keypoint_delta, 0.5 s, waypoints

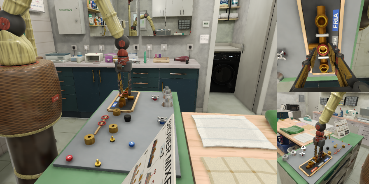R -85 343 1022, 1 100 6, -99 0 14, 36. Base. Camera 1307, -1 33 94, 100 2 0

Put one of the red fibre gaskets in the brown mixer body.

R501510508494500487503500486 B500500500
